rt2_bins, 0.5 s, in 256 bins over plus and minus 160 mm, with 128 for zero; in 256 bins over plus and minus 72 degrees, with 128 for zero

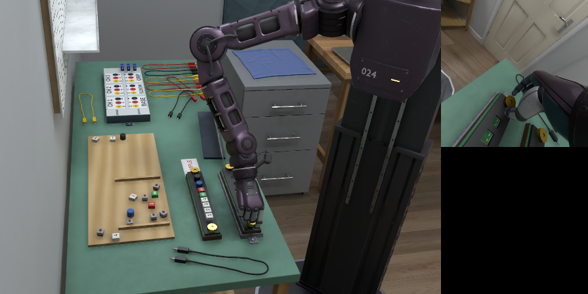R 327 -181 44, 1 1 -100, 64 77 1, 17, tips 11 19 104, 13 60 105, 6 37 53, -8 34 48, -18 35 43. Base. Camera 1223 225 896, -73 -42 -54, -54 84 7

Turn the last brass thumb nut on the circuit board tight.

0 128 127 127 127 128 234 193 129 128 128 128 127 129 128 128 133 128 127 131 128 127 130 128 128 128
